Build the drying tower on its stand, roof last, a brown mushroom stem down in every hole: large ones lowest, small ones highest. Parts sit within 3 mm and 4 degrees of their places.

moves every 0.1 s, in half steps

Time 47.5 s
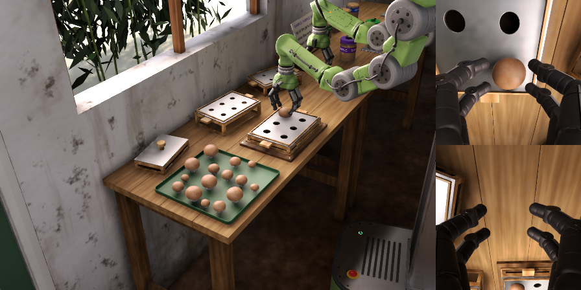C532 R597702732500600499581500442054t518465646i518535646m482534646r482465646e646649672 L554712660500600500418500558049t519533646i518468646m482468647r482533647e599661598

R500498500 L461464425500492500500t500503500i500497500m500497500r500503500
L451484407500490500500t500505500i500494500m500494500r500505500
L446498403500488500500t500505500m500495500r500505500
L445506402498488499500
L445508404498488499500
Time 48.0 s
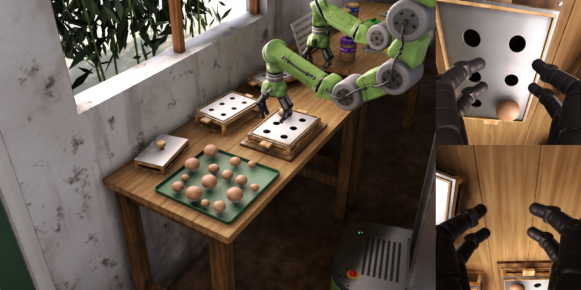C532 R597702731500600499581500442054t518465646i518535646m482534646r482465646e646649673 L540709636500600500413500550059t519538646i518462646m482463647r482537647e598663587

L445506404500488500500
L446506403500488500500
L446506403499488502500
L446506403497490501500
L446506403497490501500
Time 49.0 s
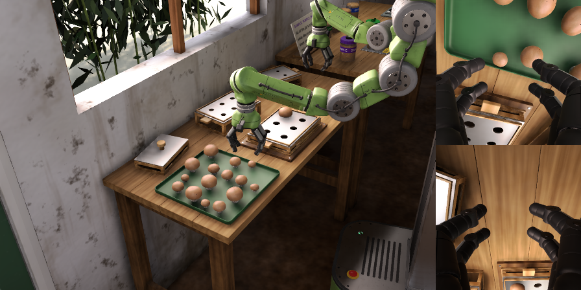C532 R597702731500600499581500442054t518465646i518535646m482534646r482465646e646649673 L513713590501600501405500532060t519538646i518462646m482463647r482538647e588662572

L487500471
hold
hold
hold
hold
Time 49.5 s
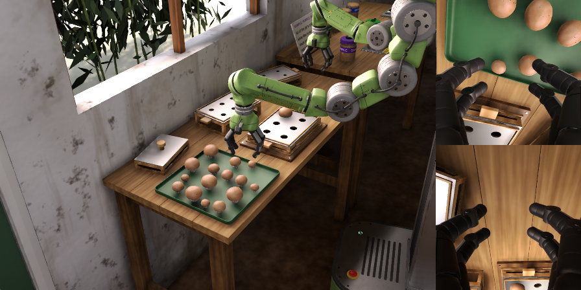C532 R597702732500600499581500442054t518465646i518535646m482534646r482465646e646649673 L512713588500600500405500531060t519538646i518462646m482463647r482538647e587662571

hold
L502500501
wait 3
B503499500
B512497500
B524494500
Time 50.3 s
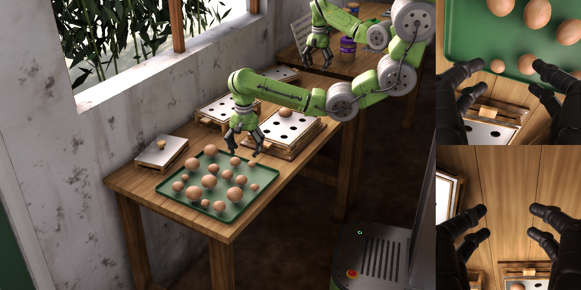C532 R596701732500600500581500442054t518465646i518535646m482534646r482465646e644649674 L511713589500600500405499531060t519538646i518462646m482463647r482538647e585662572

B535492499
B544490499
B548489499
B548488500
B544489499
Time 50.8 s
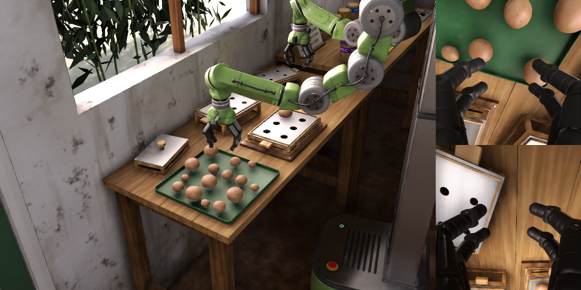C532 R576702746500600499581499442054t518465646i518535646m482534646r482465646e625649686 L491714602500600500405500531060t519538646i518462646m482463647r482538647e566662585

B537491499
B526494499
B514497500
hold
hold
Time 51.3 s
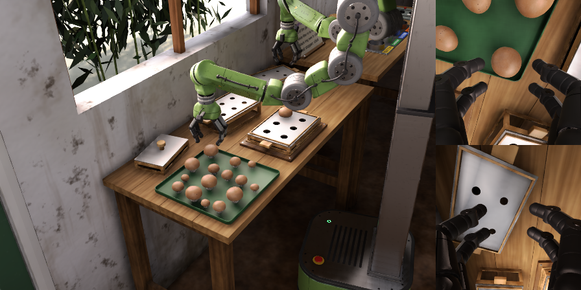C532 R567702753500600499581499442054t518465646i518535646m482534646r482465646e616649693 L481713610500600500405500531060t519538646i518462646m482463647r482538647e556662591

hold
hold
hold
hold
hold
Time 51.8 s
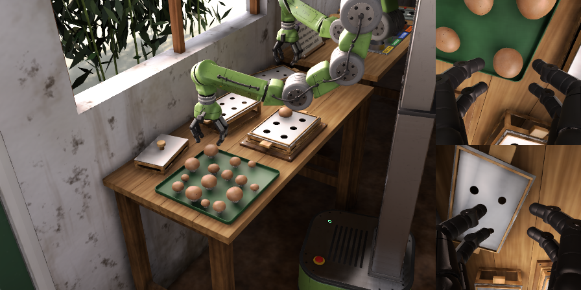C532 R567702752500600499581499442054t518465646i518535646m482534646r482465646e615649693 L481713609500600500405500532060t519538646i518462646m482463647r482538647e556662591

hold
hold
hold
L503514499t500497500i500503500m500503500r500497500
L503532499t500498500
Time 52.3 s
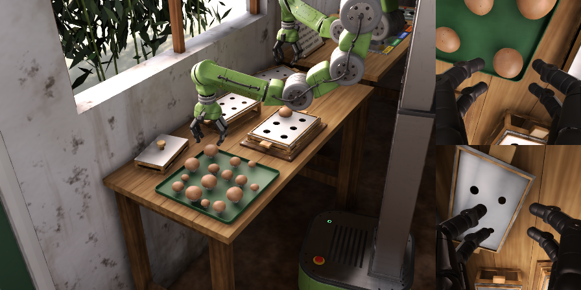C532 R567701752500600500581500442054t518465646i518535646m482534646r482465646e616649693 L482714609500600500405500532059t519537646i518462646m482463647r482537647e556663591

L503538499t500494499i500509499m500509499r500491499
L504536498t500497500i500503500m500503500r500497500
L504532498t500497500i500504500m500504500r500496500
L501526498i500501501
L501516498t500496500i500504500m500505500r500495500
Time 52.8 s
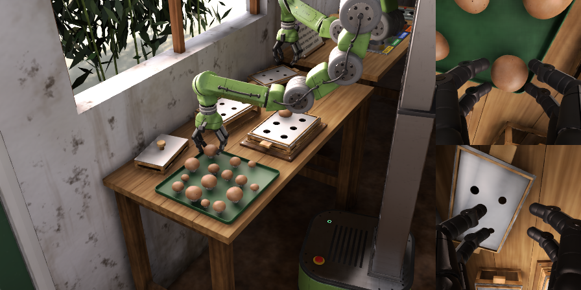C532 R567702752500600499581500442054t518465646i518535646m482534646r482465646e616649693 L482724609500600500405500532048t519532646i518468646m482469646r482531646e557665591

L501508498t500496500i500505500r500495500
Lt500496500i500505500m500505500r500495500
Lt500496500i500505500m500504500r500495500
Lt500496500i500499500m500500501r500501500
Lt500498500i500504499m500504499r500496499
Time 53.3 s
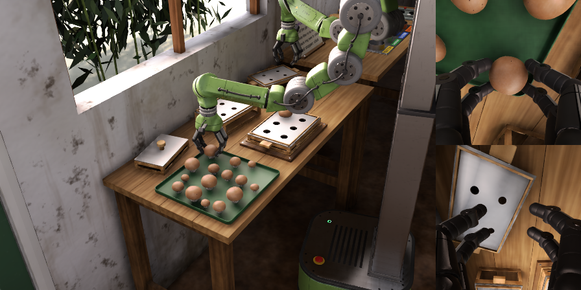C532 R567702752500600499581500442054t518465646i518535646m482534646r482465646e615649693 L482725609500600500405500531040t519528647i518472647m482473647r482527647e557665591

Lt500495499i500509498m500509498r500491498
Lt500498499i500507498m500507498r500494498
L504494500i500506499m500505499r500495499
L513476505500502500500
L530456513t500497499
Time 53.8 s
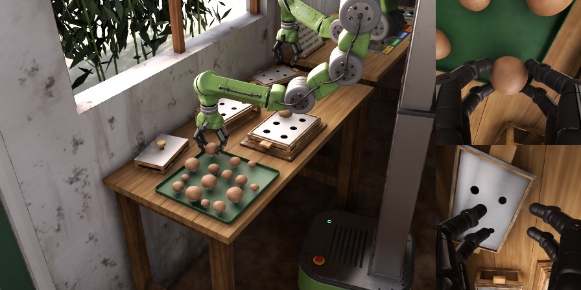C532 R567702752500600499581500442054t518465646i518535646m482534646r482465646e615649693 L484722610500600500405500532038t519528646i518474646m482475646r482526646e558665591

L555452526500506500500
L581458537500508500500t500496499i500505499m500505499r500494499
L594468545500510500500t500495499i500506498m500506498r500493498
L598472547499510497500i500507498
L598476547499510497500
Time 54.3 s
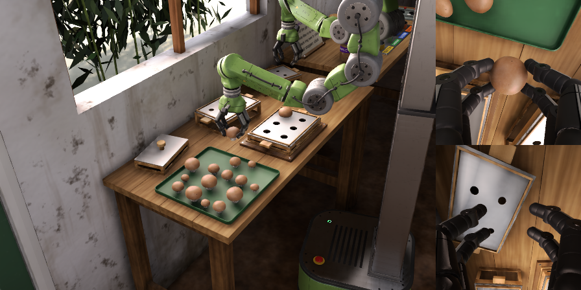C532 R567702752500600499581500442054t518465646i518535646m482534646r482465646e615649693 L505712620499600500408499539037t519527646i518474646m482475646r482525646e573667591

L598476547501510498500
L599480545501510498500r500494499
L599484545501510498500
L601492546499510497500
L602500547499510497500
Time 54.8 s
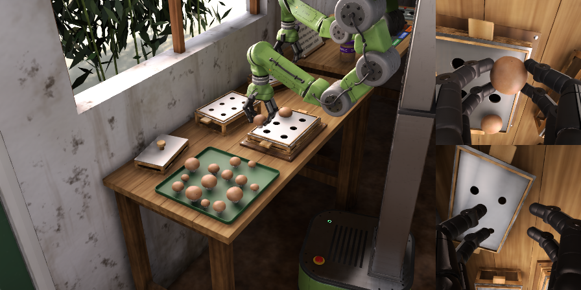C532 R567702752500600499581500442054t518465646i518535646m482534646r482465646e615649693 L531708633499600500412499548036t519527646i518474646m482475646r482525646e588668588

L602504547501510498500
L601504546501510498500
L601504546501510498500
L601504546501510498500
L598504547501510498500
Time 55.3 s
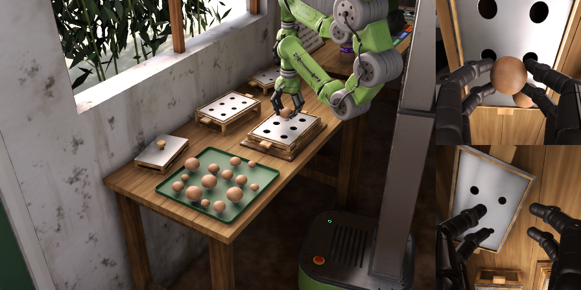C532 R567702752500600499581500442054t518465646i518535646m482534646r482465646e615649693 L557709645499600500417499555036t519527646i518474646m482475646r482525646e595669583

L591506543501510498500
L572510532
L550516521502504497500
L526512511
L510506503501502498500
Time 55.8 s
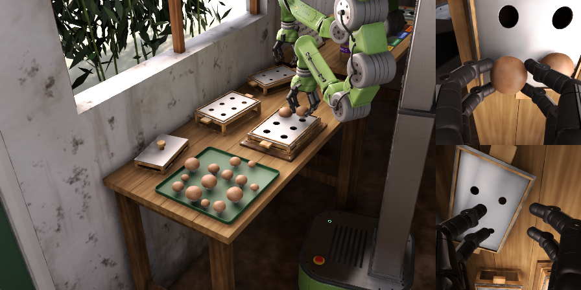C532 R567702752500600499581500442054t518465646i518535646m482534646r482465646e615649693 L570712652500600500419500559036t519527646i518474646m482475646r482525646e596671582

hold
hold
L504502498
L504506498
L503514499
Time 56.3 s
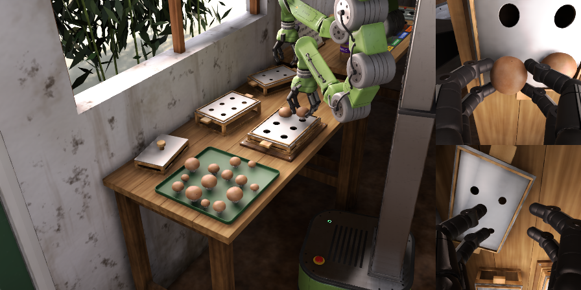C532 R567702752500600499581500442054t518465646i518535646m482534646r482465646e615649693 L571713652500600500420500559036t519527646i518474646m482475646r482525646e596672582

L500520500
L501522498
L501520498t500497499i500505499m500504499r500496499
L501514498t500499500i500502500m500501500r500498500
L502506497t500501500i500499500m500499500r500501500
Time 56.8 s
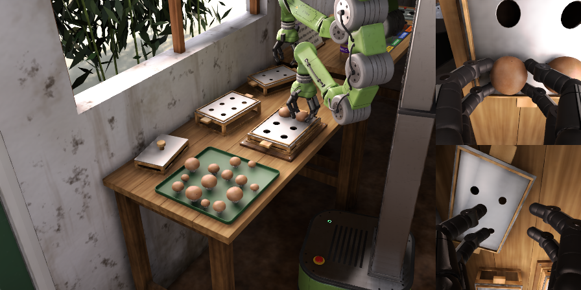C532 R567702752500600499581500442054t518465646i518535646m482534646r482465646e615649693 L570718652500600500420500559037t519528646i518474646m482475646r482525646e596674581

L502502497t500501500i500499500m500499500r500501500
Lt500502500i500498500m500498500r500502500
Lt500503500i500498500m500497500r500503500
Lt500504500i500496500m500496500r500504500
Lt500502500
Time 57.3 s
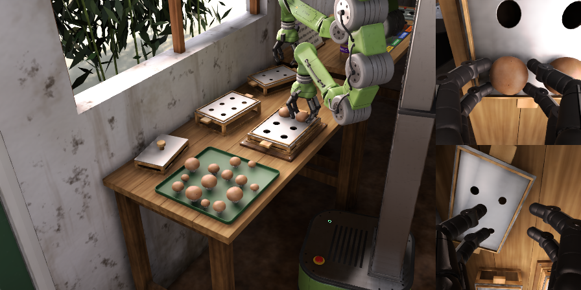C532 R567702752500600499581500442054t518465646i518535646m482534646r482465646e615649693 L571718652500600500420500559044t519531646i518471646m482472646r482528647e596674581

Lt500501500i500497500m500496500r500504500
Lt500501500i500498500
Li500498500
Lm500498500
L500498496r500501500
hold
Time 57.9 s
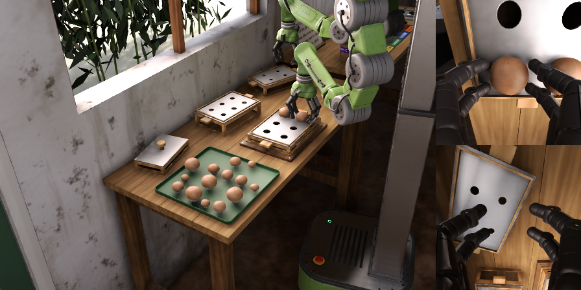C532 R567702752500600499581500442054t518465646i518535646m482534646r482465646e615649693 L570718652500600500420500559049t519533646i518467646m482467646r482532646e596674581

hold
hold
L496472495
L487444490500498500500
L460440474500494500500
L432454457500490500500t500503500i500496500m500497500r500504500
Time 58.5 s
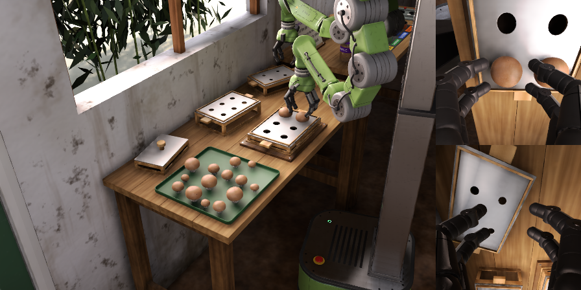C532 R567702752500600499581500442054t518465646i518535646m482534646r482465646e615649693 L567710649500600501419500558049t519533646i518467646m482467646r482533646e596670581

L415476447500486500500t500505500i500495500m500495500r500505500
L407496442497486501500r500505500
L404508438497486501500
L403510440499486502500
L405510441499486502500
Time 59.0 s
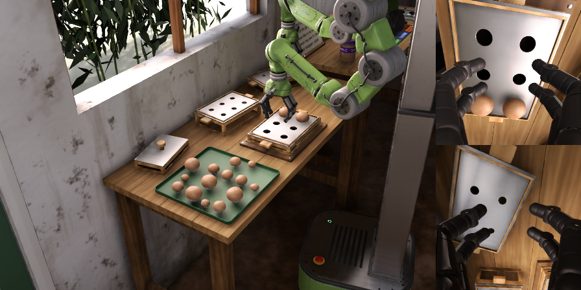C532 R567702752500600499581500442054t518465646i518535646m482534646r482465646e615649693 L545708636501600500413501548058t519537646i518463646m482463646r482538646e595668583

L403508440499486502500
L403508440499486502500
L403508440499486502500
L403508440498486503500
L403508440498486503500
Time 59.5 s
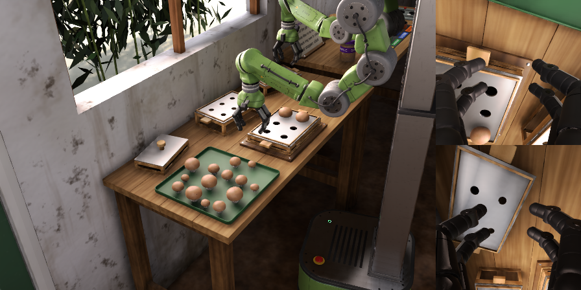C532 R567702752500600499581500442054t518465646i518535646m482534646r482465646e615649693 L517710620501600500407501536059t519537646i518463646m482462646r482538646e584668588

L403508440499486502500
Re500502500 L403508440501486503500e432480504
L403506440501486503500
L403506440499486502500
L403508440499486502500
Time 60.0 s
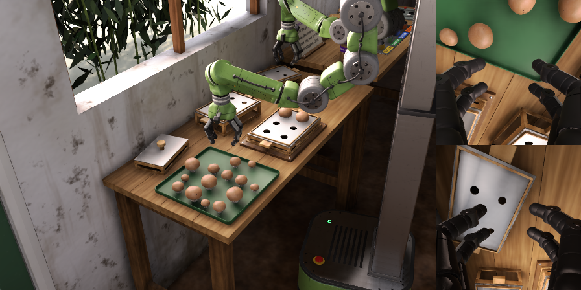C532 R567702752500600499581500442054t518465646i518535646m482534646r482465646e615649693 L492712604501600500403501524059t519538646i518463646m482462646r482538646e565663588

L404508442498486503500
L406506443498486503500
L412506445501488503500
L431510456501490503500
L453512469
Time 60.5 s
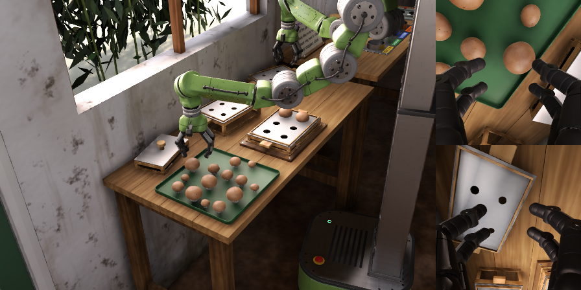C532 R567702752500600499581500442054t518465646i518535646m482534646r482465646e616649693 L469715590501600500401501513059t519538646i518463646m482462646r482538646e545656585

L476508486498496503500
hold
hold
L502498501502500501500
hold
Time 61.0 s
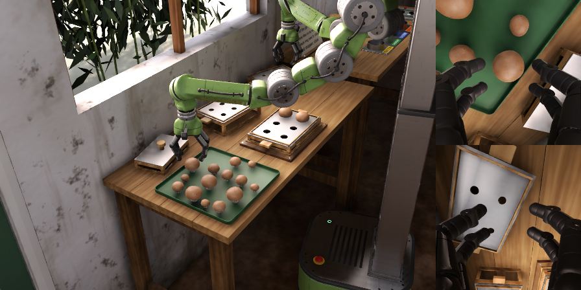C532 R567702752500600499581500442054t518465646i518535646m482534646r482465646e616649693 L466716588500600500401500511059t519538646i518463646m482462646r482538646e543655585

L501500498
hold
hold
hold
L502498501
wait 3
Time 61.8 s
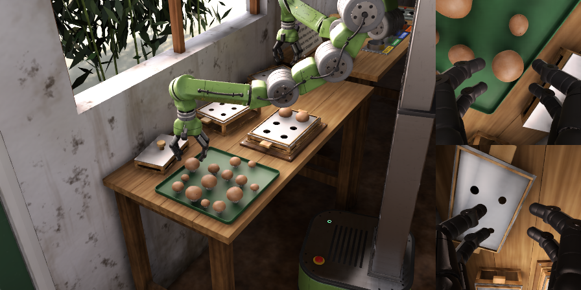C532 R567702752500600499581500442054t518465646i518535646m482534646r482465646e616649693 L465716589500600500401500511059t519538646i518463646m482462646r482538646e543655585

L503516502t500495500i500504500m500505500r500495500e499514502
L503534502t500497500i500505500
L503540502t500499500i500502500m500501500r500498500
L500530500t500496500i500505500m500504500r500495500
L503520499m500504500r500495500
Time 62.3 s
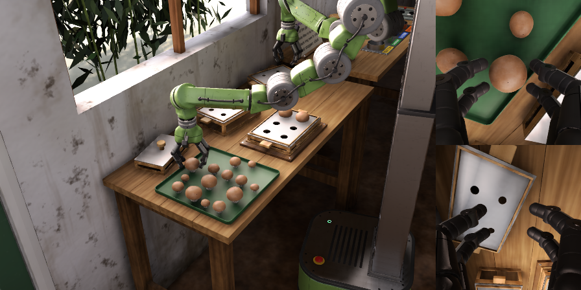C532 R567702752500600500581500442054t518465646i518535646m482534646r482465646e615650693 L466724589501600500401500511050t519533646i518467646m482467646r482533647e543658585

Li500505500
L501500498t500496500i500504500m500504500r500495500
Lt500496500i500504500m500504500r500495500
Lt500496500i500504500m500504500r500495500
Lt500496500i500504500m500504500r500495500
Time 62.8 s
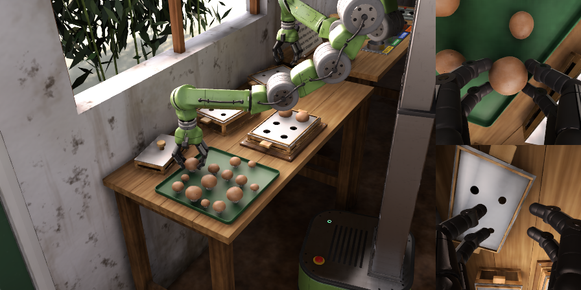C532 R567702752500600500581500442054t518465646i518535646m482534646r482465646e615650693 L466725589500600500401500511039t519528646i518472646m482472646r482527647e543658585

Lt500499500i500501500m500501500r500498500
Lt500496499i500506499m500506499r500493498
L504496500t500495499i500508498m500508498r500492498
L514476508500502500500t500494499i500509498m500509498r500491498
L526454518500504500500
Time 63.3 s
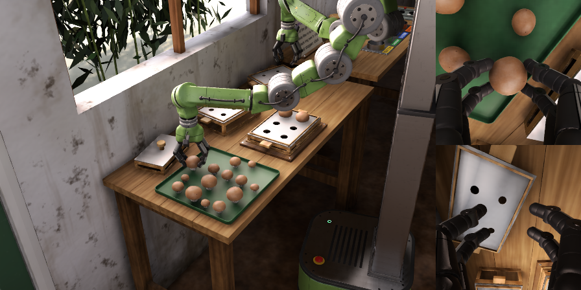C532 R567702752500600500581500442054t518465646i518535646m482534646r482465646e615650693 L467722590500600500401500512036t519526646i518474646m482473646r482525646e544659585

L551450535500510500500
L574462551498514499500
L586474563498516499500
L589482565500516500500
L589486565501516498500
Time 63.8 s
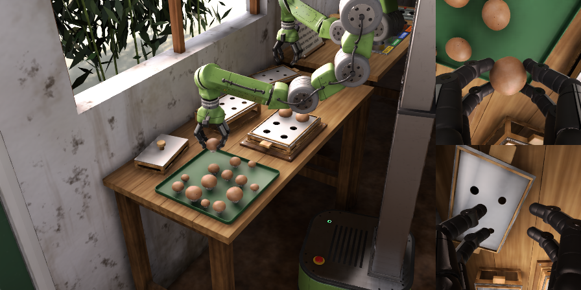C532 R567702752500600499581500442054t518465646i518535646m482534646r482465646e615650693 L487714604499600500403499524035t519525646i518475646m482474646r482524646e560664589

L589486565501518498500
L589486565499518497500
L589486565499516497500
L589486565501516498500
L589486565501518498500
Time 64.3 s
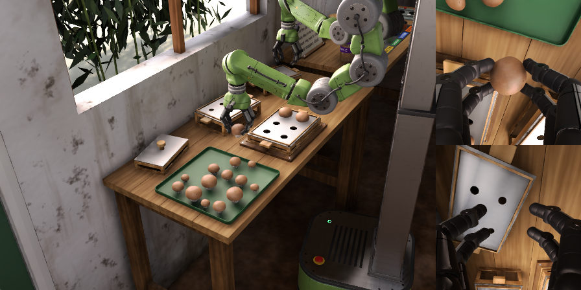C532 R567702752500600499581500442054t518465646i518535646m482534646r482465646e615650693 L509710621499600500408499539034t519525646i518475646m482474646r482524646e577667590

L589488565501518498500
L589492565501518498500
L591498566501518498500
L589504565501516498500
L589506562501516498500
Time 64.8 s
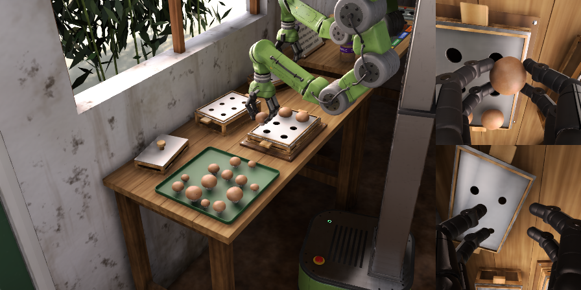C532 R567702752500600499581500442054t518465646i518535646m482534646r482465646e615650693 L532709639499600499415499552034t519525646i518475646m482474646r482524646e587667589

L582508558501516498500
L566514546501512498500
L546518532501508498500
L525512517
L510504503501502498500
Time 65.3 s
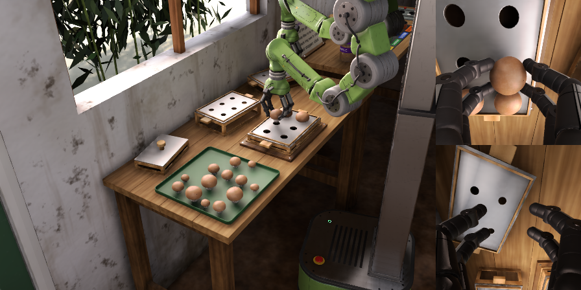C532 R567702752500600499581500442054t518465646i518535646m482534646r482465646e615650693 L545712648499600499419500559034t519525646i518475646m482474646r482524646e590669589

hold
hold
hold
hold
L500504500
L500508500
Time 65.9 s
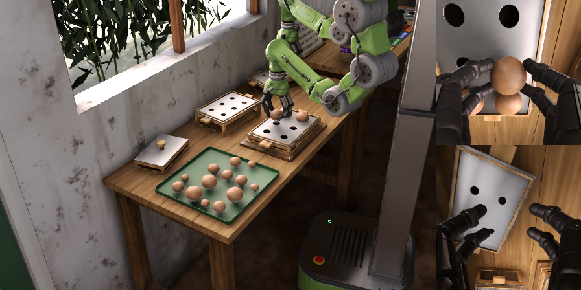C532 R567702752500600499581500442054t518465646i518535646m482534646r482465646e615650693 L545713648500600500419500559034t519525646i518475646m482474646r482524646e590670589

L500514500
L501518498
L501522498
L501520498t500497499i500505499m500505499r500495499
L501514498t500499500i500502500m500502500r500498500
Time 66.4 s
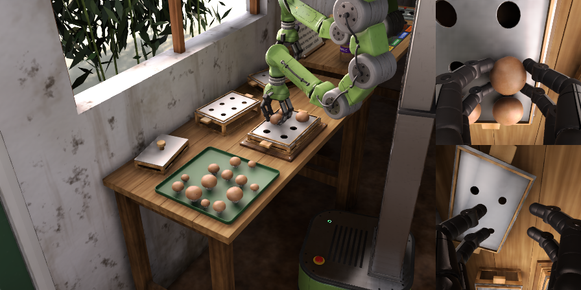C532 R567702752500600499581500442054t518465646i518535646m482534646r482465646e615650693 L545718648500600500419500559034t519525646i518475646m482474646r482524646e591671589

L501506498t500501500i500499500m500499500r500501500
Lt500501500i500499500m500499500r500501500
Lt500502500i500498500m500498500r500502500
Lt500503500i500498500m500498500r500502500
Lt500506500i500494500m500494500r500508500
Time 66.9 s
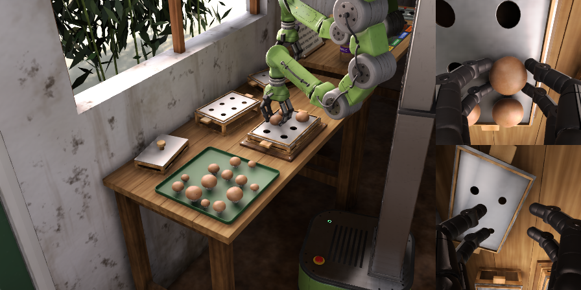C532 R567702752500600499581500442054t518465646i518535646m482534646r482465646e615650693 L545718648500600500419500559040t519529647i518472646m482471646r482527647e591672588

L501500498i500494500m500495500
Li500496500m500497500r500505500
L499494497t499501500i500498500m500499500
L497472493
L489450484
